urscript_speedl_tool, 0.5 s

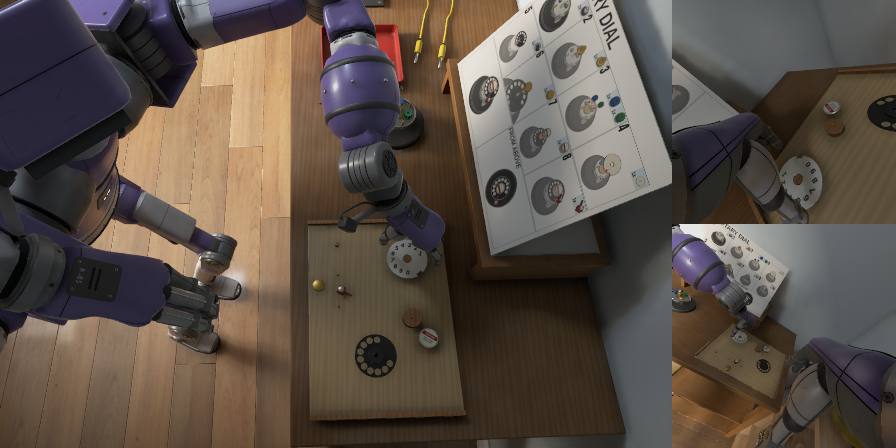R -189 530 136, 0 100 0, 100 0 -5, 96, tips 15 -12 123, 21 106 124, 4 106 125, -13 107 122. L 151 809 299, 0 100 0, -91 1 41, 59, tips 15 4 125, 15 -97 125, 6 -43 74, -10 -40 66. Base. Camera 1732, 2 92 40, 100 -2 0

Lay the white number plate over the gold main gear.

speedl(in_tool([0.000, 0.000, 0.000, 0.00, 0.00, 0.00]), a=5) # right
rq_move(0) # right
set_thumb([0.000, 0.000, 0.000]) # right
set_index([0.000, 0.000, 0.000]) # right
set_middle([0.000, 0.000, 0.000]) # right
set_ring([0.000, 0.000, 0.000]) # right
speedl(in_tool([0.000, 0.000, 0.065, 0.00, 0.00, 0.00]), a=5) # left
rq_move(99) # left
set_thumb([0.000, 0.000, 0.000]) # left
set_index([0.000, 0.000, 0.000]) # left
set_middle([0.000, 0.000, 0.000]) # left
set_ring([0.000, 0.000, 0.000]) # left
set_base([0.000, 0.000, 0.000])
